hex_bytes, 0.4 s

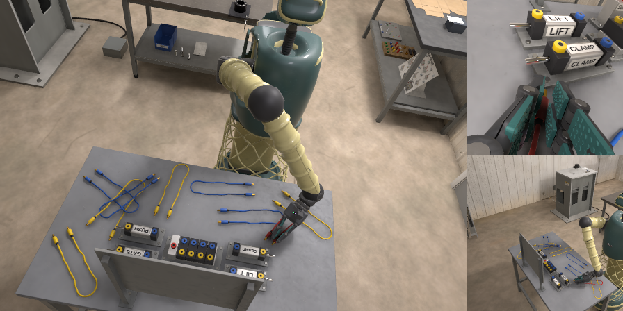R 326 1252 565, -54 57 -62, -75 0 66, 13. Base. Camera 1299, 9 79 61, 99 -11 0

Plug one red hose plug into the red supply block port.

B308294CE7FF81B7F6EF2800800800
